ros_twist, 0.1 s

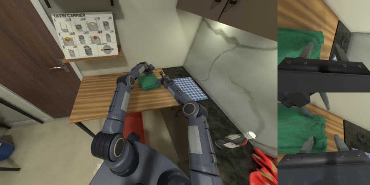R 777 200 104, 70 51 -50, 71 -56 42, 62. L 837 306 109, 71 -17 -69, 57 -44 69, 62. Base. Head 29 49. Camera 44 39 719, 58 32 -75, 48 -88 0

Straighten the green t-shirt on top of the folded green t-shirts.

right_twist: {linear: {x: -0.005, y: 0.005, z: 0.049}, angular: {x: 0.00, y: 0.00, z: 0.00}}
right_gripper: {position: 0.062}
left_twist: {linear: {x: -0.003, y: 0.001, z: 0.041}, angular: {x: 0.00, y: 0.00, z: 0.00}}
left_gripper: {position: 0.062}
cmd_vel: {linear: {x: 0.000, y: 0.000}, angular: {z: 0.00}}
head: {pan: 0.00, tilt: 0.00}
